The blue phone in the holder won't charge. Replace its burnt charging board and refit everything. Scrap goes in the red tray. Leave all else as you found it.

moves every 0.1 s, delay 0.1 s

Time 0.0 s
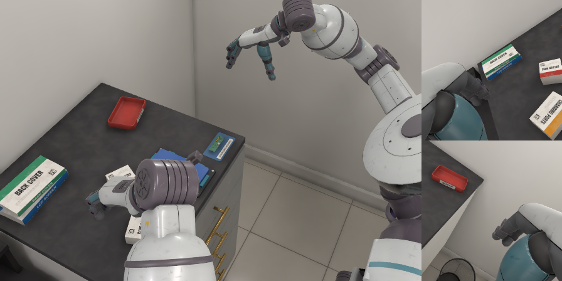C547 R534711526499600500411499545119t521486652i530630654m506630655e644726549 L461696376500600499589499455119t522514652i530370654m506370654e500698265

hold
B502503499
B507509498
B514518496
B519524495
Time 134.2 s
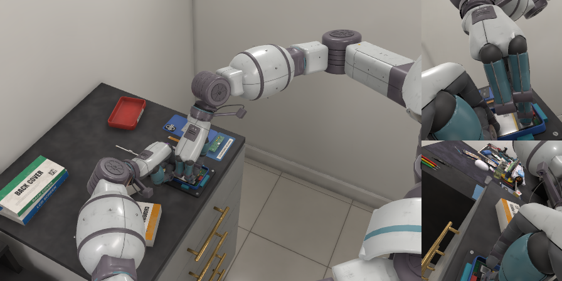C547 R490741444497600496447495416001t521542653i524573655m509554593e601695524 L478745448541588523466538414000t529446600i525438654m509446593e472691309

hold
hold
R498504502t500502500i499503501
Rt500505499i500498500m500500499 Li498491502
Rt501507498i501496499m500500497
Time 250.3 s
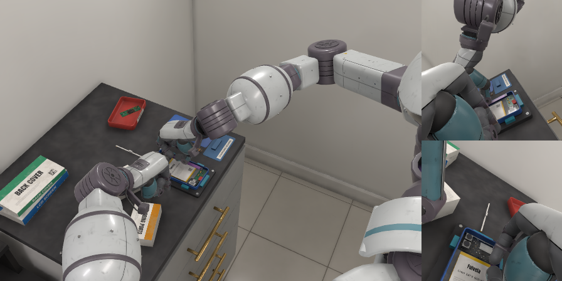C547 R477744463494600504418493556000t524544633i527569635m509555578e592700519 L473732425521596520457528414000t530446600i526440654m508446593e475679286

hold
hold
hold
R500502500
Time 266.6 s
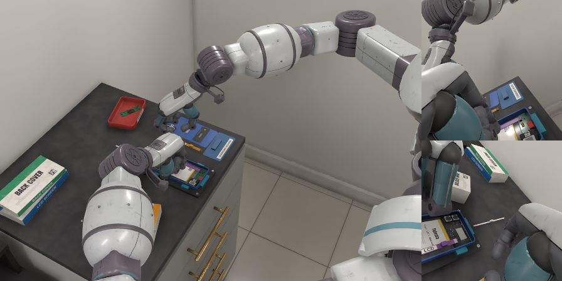C547 R475737483499600500400499491008t524538633i527578635m508554593e610682531 L481736445524594526458534416000t530445600i526440654m508446593e472686303

R452506485501529502500 L498499457506499496500e516509455
R452504486502529503500 L498498468505500497500e513507467
R453506486502528503500 L499500481
R455510487501527502500e447512466 L500501492
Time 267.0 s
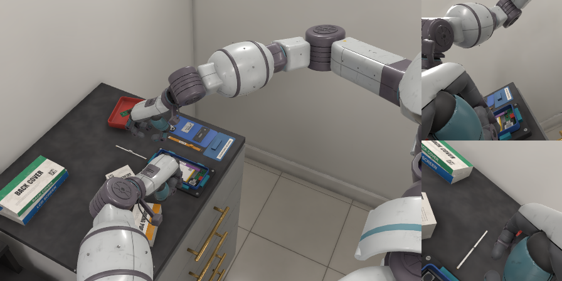C547 R454739477497600501406497534008t525538633i527579635m508554593e587688521 L480735428527590535461543419000t530445600i526440654m508446593e478688283

R465513490501521502500e459509471 L500499500500500499500
R482518494502512501500e478510482 L500500501
R495518498e492510491
R499508500501501501500e499504497
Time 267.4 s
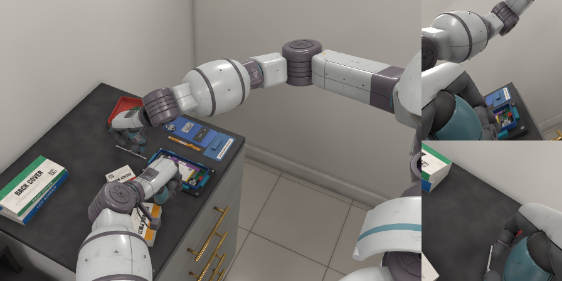C547 R441747474496600503418495557008t525537633i527579635m508554593e570694509 L481736428528589535461544419000t530445600i526440654m508446593e479689281

hold
hold
hold
hold
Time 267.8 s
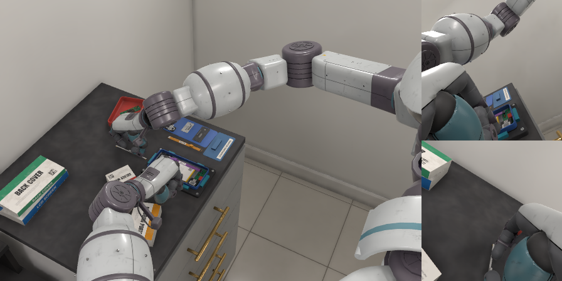C547 R441747474496600503418494557008t525537633i527579635m508554593e570694509 L481735428528589535461544419000t530445600i526440654m508446593e479689281

R500503501
R500506501 L500500500
R500507500
R500506500
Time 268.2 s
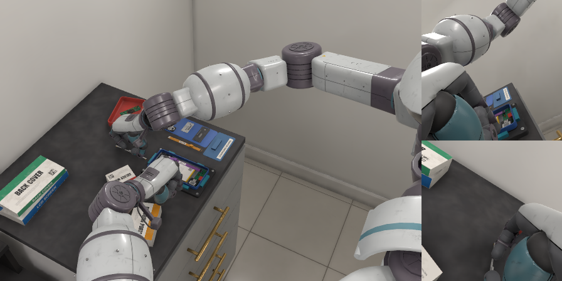C547 R441749474496600503418494557008t525537633i527579635m508554593e570695509 L481735428528589535461544419000t530445600i526440654m508446593e479689281

R500504500
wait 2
Rt500502500i500499500
Rt500506500i500496500
hold
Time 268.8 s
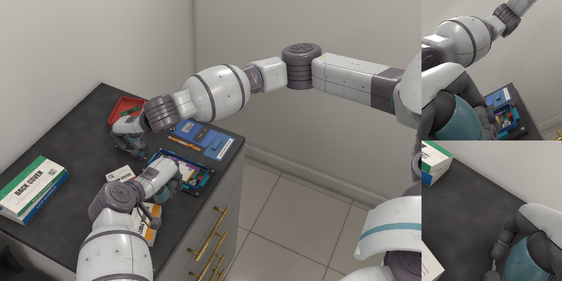C547 R441750474495600504418494557007t525538633i527578635m508554593e570695509 L481735428528589535461544419000t530445600i526440654m508446593e479689281

Ri500496500
Rt500502500i501496500
Rt500502500i501496500
Rt499503500i500496500
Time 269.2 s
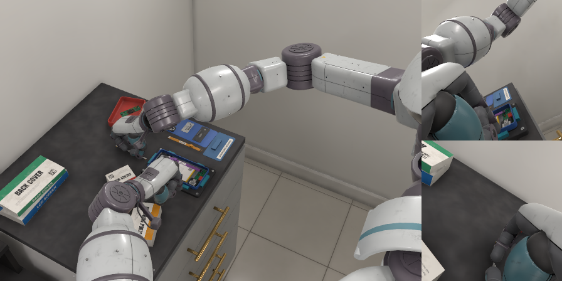C547 R441750474496600504418494557000t525543633i527574635m508554593e570695509 L481735428528589535461544419000t530445600i526440654m508446593e479689281

Rt499503500i500496500
Rt500500499i500499500
R500501500t501502498i501498498m500500498
Rt501504497i501496497m500499496
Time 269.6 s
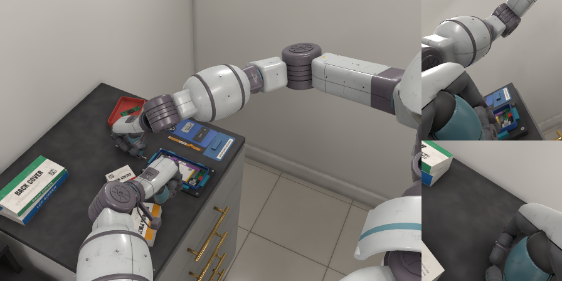C547 R441750474495600504418494557000t524544633i527571636m508554593e570695509 L481735428528589535461544419000t530445600i526440654m508446593e479689281

hold
Rm500500496
Rt501505498m500500496
Rm500500496
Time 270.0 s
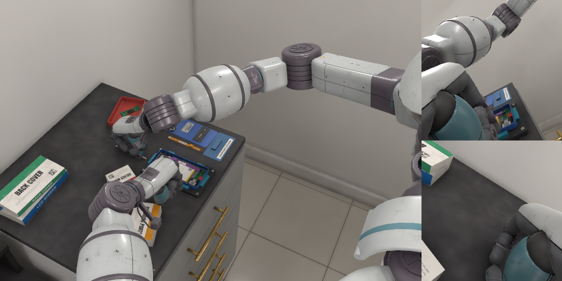C547 R441750474496600504418494557000t524544633i527571635m509554588e570695509 L481735428528589535461544419000t530445600i526440654m508446593e479689281

Rm500500496
hold
R500499500m500500496
R500494500
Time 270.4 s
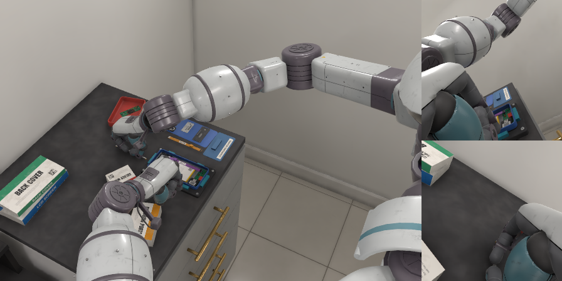C547 R441750474496600504418494557000t524544633i527571635m509554583e570695509 L481735428528589535461544419000t530445600i526440654m508446593e479689281

R501488500m500501497
R502484499
R506483498
R518486494m500501499e510493510
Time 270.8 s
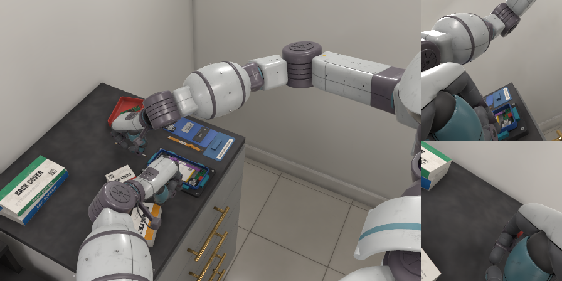C547 R442745474495600504418494557000t524544633i527571635m509555580e571693510 L481735428528589535461544419000t530445600i526440654m508446593e479689281

R531492490e517496513
R538497487e521501513
R540500485e521503512
R539501482e519504510
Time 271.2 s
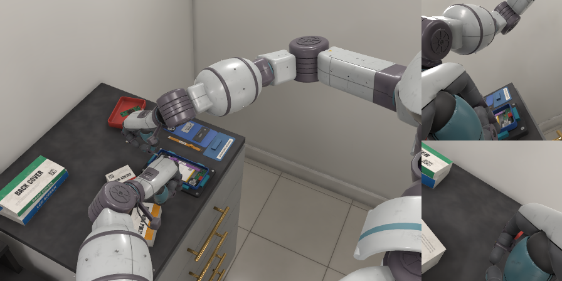C547 R456741469495600504418494557000t524544633i527571635m509555579e579693516 L481735428528589535461544419000t530445600i526440654m508446593e479689281

R538501479e516504507
R536501476e513504505
R535501475e509505503
R530501477e506505501
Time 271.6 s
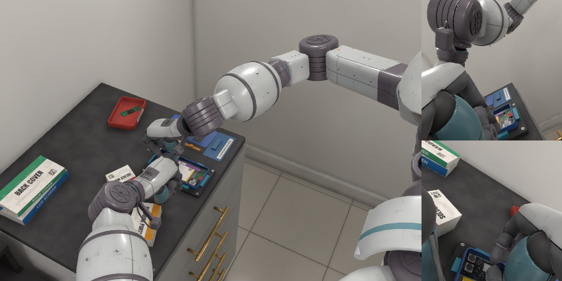C547 R472741459494600504418493557000t524544633i527571635m509555579e585695518 L481735428528589535461544419000t530445600i526440654m508446593e479689281

R524502481e504505500
R514505489
R505510496
R500506499
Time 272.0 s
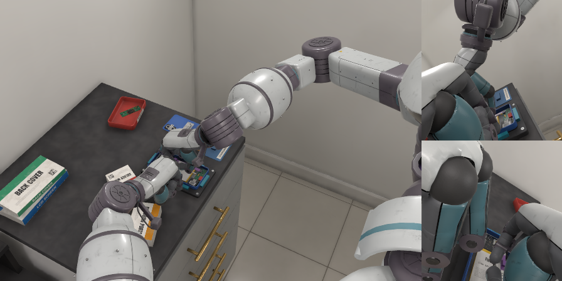C547 R480743453495600504418494557000t524544633i527571635m509555579e587697518 L481735428528589535461544419000t530445600i526440654m508446593e479689282

hold
R500500500
hold
R500501500
R499503500
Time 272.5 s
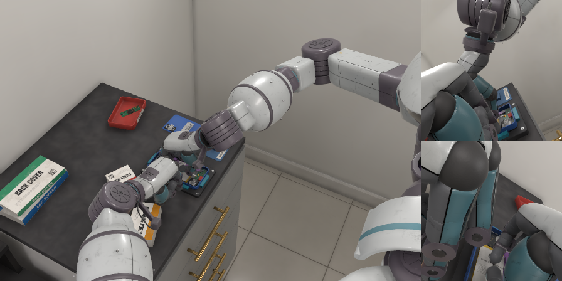C547 R480744453495600504418494557000t524544633i527571635m509555579e587697518 L481735428528589535461544419000t530445600i526440654m508446593e479689282

R499504500
R499505500
R500505500
hold
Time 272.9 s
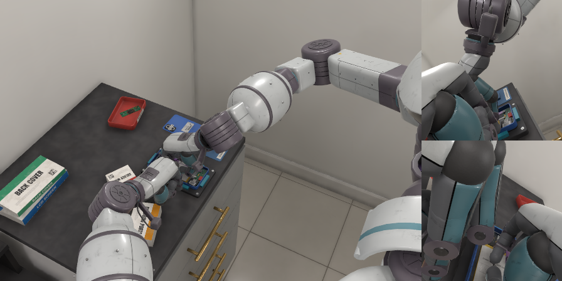C547 R480746453495600504418494557000t524544633i527571635m509555579e587698517 L481735428528589535461544419000t530445600i526440654m508446593e479689282

hold
hold
hold
Rt500502499i500498499
Rt500501500i500499500
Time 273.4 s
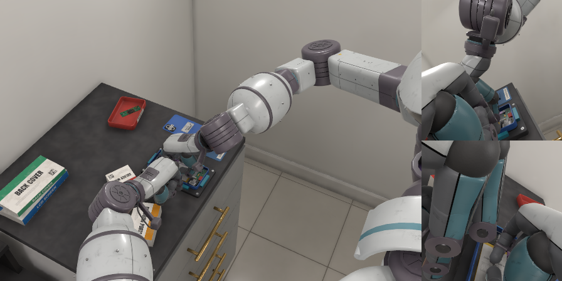C547 R480746453495600504418494557000t524544633i527571635m509555579e587698517 L481735428528589535461544419000t530445600i526440654m508446593e479689282

Rt500499500i500501500
hold
Rt500498500i500502500
Rt500496500i499505500m500499505
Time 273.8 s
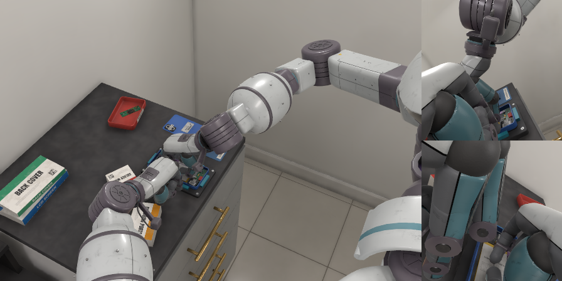C547 R480746453495600504418494557000t524543633i527572635m509555579e587699517 L481735428528589535461544419000t530445600i526440654m508446593e479689282

Rt500493500i499508500m500498509
Ri499507500m500498509
Rt500496500m500500508
Rm500501505
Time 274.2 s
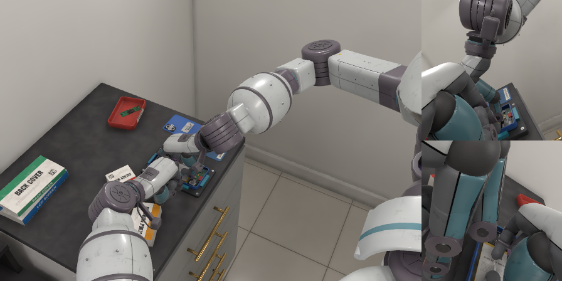C547 R480746453495600504418494557010t524537633i526580635m509553589e587699517 L481735428528589535461544419000t530445600i526440654m508446593e479689282

hold
Rm500501502
Rm500500501
hold
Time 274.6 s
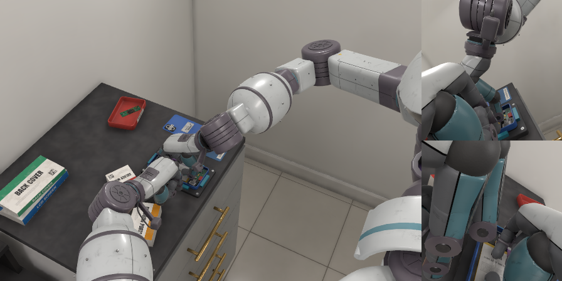C547 R480746453495600504418494557011t524536633i526581635m509554592e587699517 L481735428528589535461544419000t530445600i526440654m508446593e479689282

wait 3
R500501501
R501502502
R501505501
R501508500
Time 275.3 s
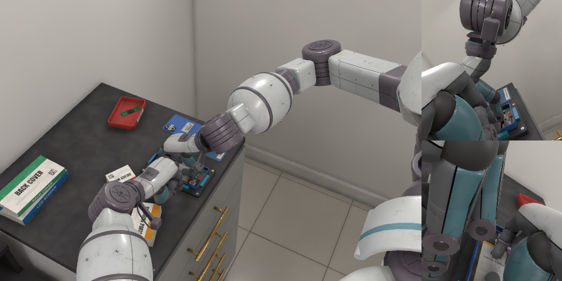C547 R480747453495600504418494557011t524536633i526581635m509554593e587699517 L481735428528589535461544419000t530445600i526440654m508446593e479689282

R501512500
R501515500
R500519501t501498503
R500521501t501500502i500499500e502505499
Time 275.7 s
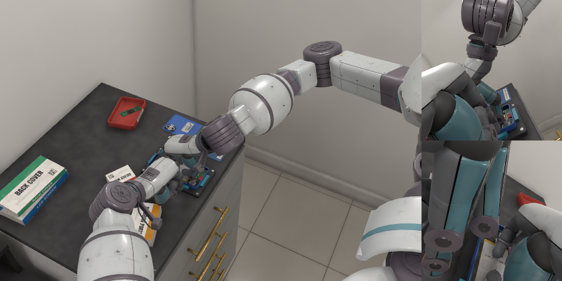C547 R480748453495600504418494557010t524537630i526581634m509554593e588700517 L481735427528589535461544419000t530445600i526440654m508446593e479689282

R500515501t501503502i501496500m500500497
R500508501t501506501i501492499m500499496
R499501502m500500496
R498494502m500500496
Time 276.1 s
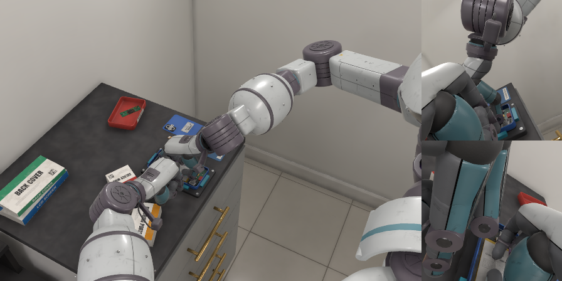C547 R481748453496600503418495557003t524541630i527575633m509554589e588699517 L481736428528589535461544419000t530445600i526440654m508446593e479689281

R498488501t501501501i500499501m500500496
R500485500t500493503i499507503m500500503
R501490500m500500503
Rt499494501m500501506
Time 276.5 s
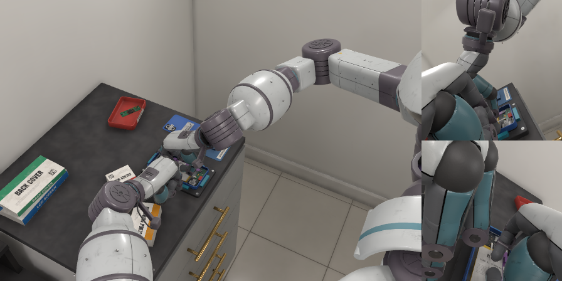C547 R480743453495600504418494557008t525538633i526579635m509554589e587697518 L481735428528589535461544419000t530445600i526440654m508446593e479689282

R499500500
Rt500499500
Rm500500501
hold
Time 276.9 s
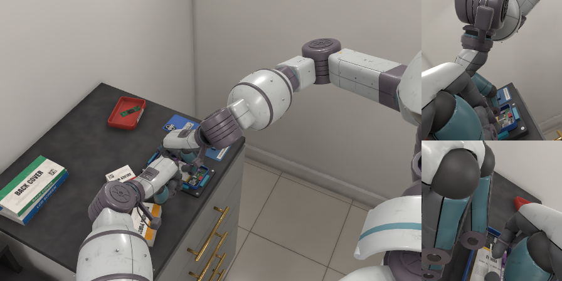C547 R480743453495600504418494557012t524536633i526581635m509555592e587697518 L480735428528589535461544419000t530445600i526440654m508446593e479689282

R501500500500494500500t500503500i500496500e505494505
R501500501500482500500t500505500i500495500
R501499502500474500500
R502499503499471500500e527485517
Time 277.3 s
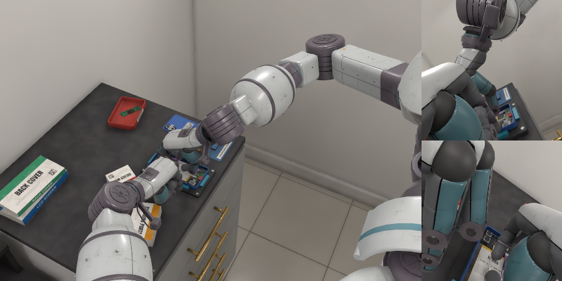C547 R480742454495600504407494537006t524540633i526577636m509554593e592694522 L480735428528589535461544419000t530445600i526440654m508446593e479689281

R502499503499469500500t500497500
R501499502499469501500t500500499i500497499m500500499
R501499502499470501500t500499500i500499500m500500501
R501499503499470500500m500500501e513481509
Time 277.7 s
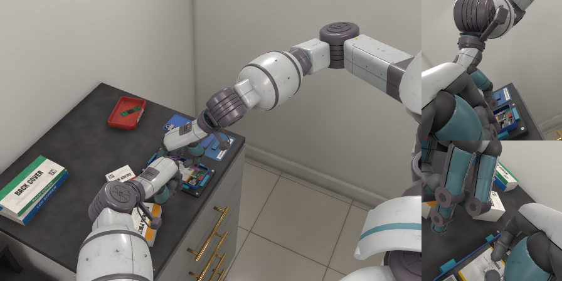C547 R481742454494600501400494498005t524539633i527575635m509554592e600689526 L481735428528589535461544419000t530445600i526440654m508446593e479689281

R501499503499469500500t500502500i500501500m500500501
R500499503498470500500t500502500
R500500503498470500500
R500499503499470500500
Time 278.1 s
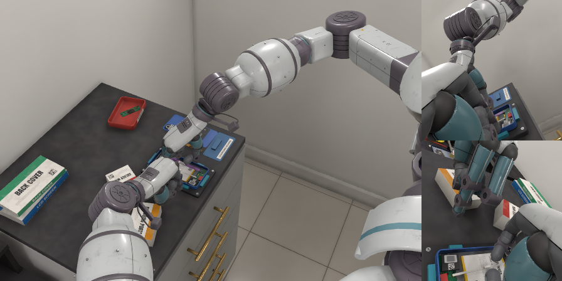C547 R481742455494600498414494449004t524541633i527576635m509554593e603681529 L481735428528589535461544419000t530445600i526440654m508446593e479689282

R500499502500471499500
R500499502499472499500
R499499501499479500500
R500500500499490500500
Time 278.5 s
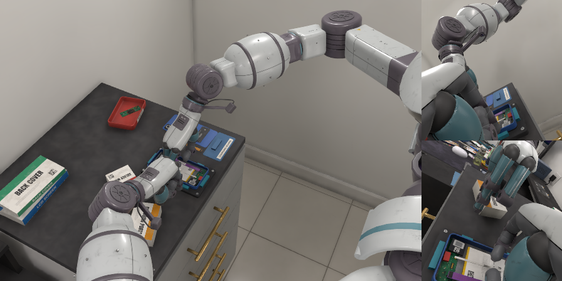C547 R481741456495600496440494420004t524541633i527576635m509554593e598681528 L480735428528589535461544419000t530445600i526440654m508446593e479689282

hold
hold
hold
R496506495
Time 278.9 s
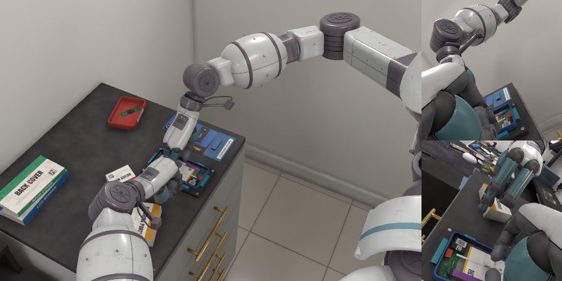C547 R481741456496600495442494419004t524541633i527576635m509554593e598682527 L481735428528589535461544419000t530445600i526440654m508446593e479689282

R493512491
R495513492
R498509497
R501505500e499498501
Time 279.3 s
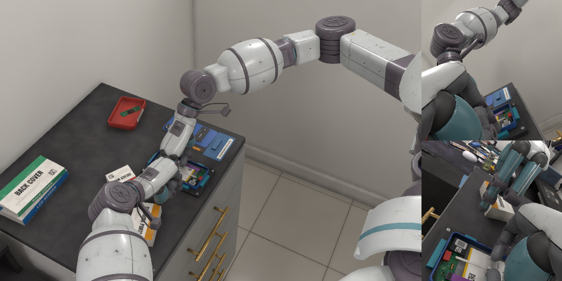C547 R479746453496600495442494419004t524541633i527576635m509554593e595684526 L480735428528589535461544419000t530445600i526440654m508446593e479689282

Re499497501
hold
hold
Rt500501500i500499500
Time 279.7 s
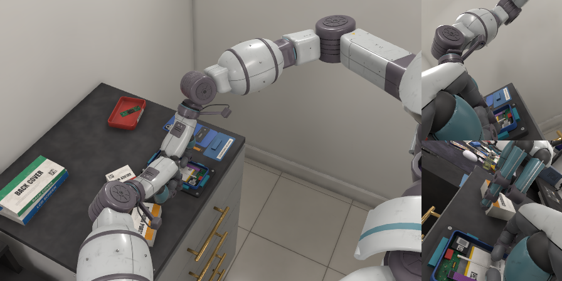C547 R480746453496600495442494419004t524541633i527576635m509554593e595683526 L481735428528589535461544419000t530445600i526440654m508446593e479689281

Rt500504500i500495500
hold
Rt500504500i501495500
Rt500503500i501495500
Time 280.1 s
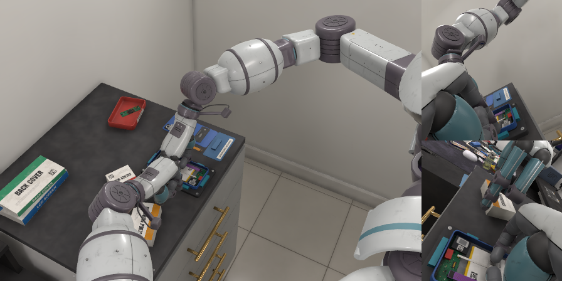C547 R480746453496600495442494419000t524544633i527571635m509554593e595683526 L481735428528589535461544419000t530445600i526440654m508446593e479689281

Rt500503500i501495500
Rt500504500i500496500
Rt500504500i499500500
Rt500504500
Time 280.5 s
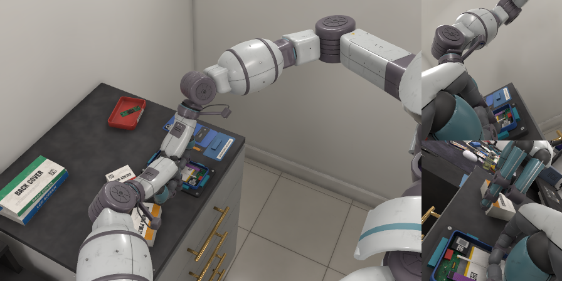C547 R479746453496600495442494419000t524549633i527567636m509554593e595683526 L481735428528589535461544419000t530445600i526440654m508446593e479689281

Rt500500499i500498499m500500499
Rt500502498i501495498m500500497
Rt501504497i502492496m500499496
Rm500500496
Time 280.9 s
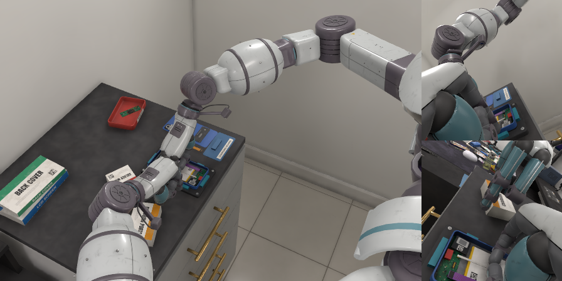C547 R479746453496600495442494419000t524549633i528567636m509554591e595683526 L481735428528589535461544419000t530445600i526440654m508446593e479689281

Rm500500496
R500498500m500500496
R500497500t500506497m500500496
Rm500500496
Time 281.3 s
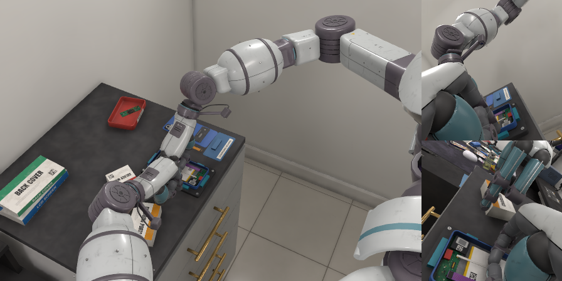C547 R479746453496600495442494419000t525549633i528567636m509554586e595683526 L481735428528589535461544419000t530445600i526440654m508446593e479689281

Rt500504498i500495498m500500496
Rt500502498i500497498m500500496
Rm500501497
R500499500500501500500t500503498i500496498m500501499
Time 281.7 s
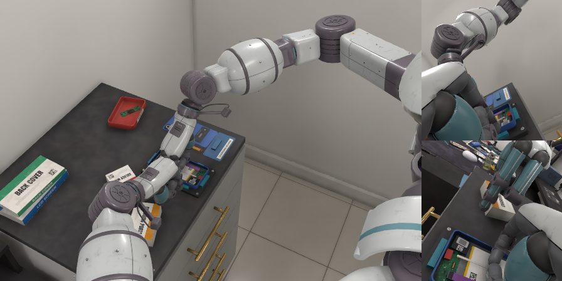C547 R479746453496600495442494419000t524548633i528567636m509555581e595683526 L481735428528589535461544419000t530445600i526440654m508446593e479689281

R500496501499502500500t501506497i501493497
R501494501498503501500t501508496i501492496
R501498500499503501500t502509496i502491495m500500499
R501504500t502511494i502490493
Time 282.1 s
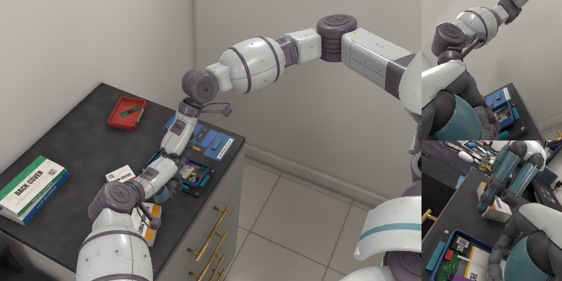C547 R479744453495600494440492421000t524548633i527567636m509555580e596683527 L481735428528589535461544419000t530445600i526440654m508446593e479689281

Rt502512493i502488492
Rt503514492i503486491m500501499
Rt503513493i503487492
Rt502509495i502491494m500501498
Rt502508496i502492495m500500499
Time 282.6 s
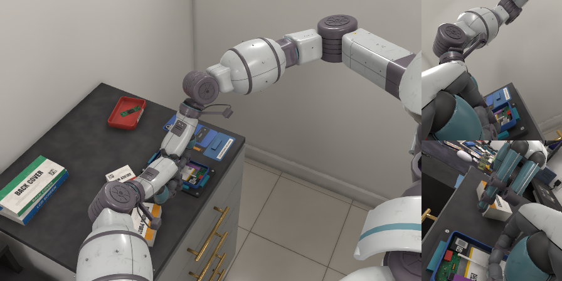C547 R480745453495600494439492421000t524549633i527567636m509556579e597683527 L481735428528589535461544419000t530445600i526440654m508446593e479689281

R499501500500498500500
R499501500500497500500
R500502499499498500500
R500504499t501509495i501490494
